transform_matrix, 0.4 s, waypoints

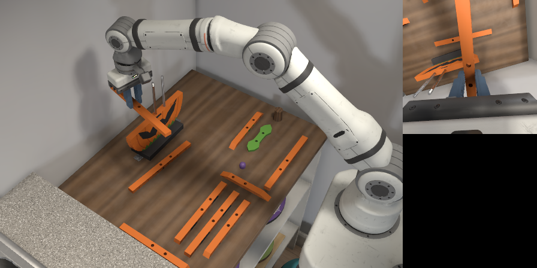R 733 49 263, -1 -1 -100, 35 94 -1, 19. Base. Camera 106 820 1168, 32 -60 -73, -88 -48 0
matrix: -0.937 0.349 -0.006 0.733 0.349 0.937 -0.014 0.049 0.001 -0.015 -1.000 0.263; gripper: 0.019
base: 0.000 0.000 0.000

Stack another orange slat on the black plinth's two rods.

matrix: -0.509 0.860 0.035 0.726 0.861 0.509 0.017 -0.001 -0.003 0.039 -0.999 0.282; gripper: 0.009
